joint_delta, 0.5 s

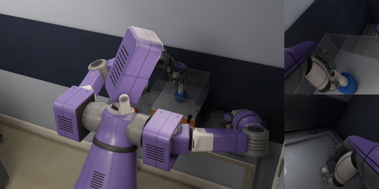R joints 112 72 -111 98 83 -26 0, 519 -320 32, 0 0 -100, 88 48 0, 24, tips 16 26 124, 25 65 125, 6 66 125, -10 43 56. L joints 111 20 -71 95 60 -77 38, 562 -56 230, 0 0 -100, -83 56 0, 27, tips 15 -25 124, 24 -67 126, 6 -68 125, -10 -41 66. Torso joints 385. Base. Camera -748 -568 1380, 66 37 -65, 43 -90 -7

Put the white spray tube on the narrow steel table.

R508506505508503486500530t500484500i499518500m500518500r500499505 L479503492503480516502473t502482496i499516497m500514497r500500498 B500500500
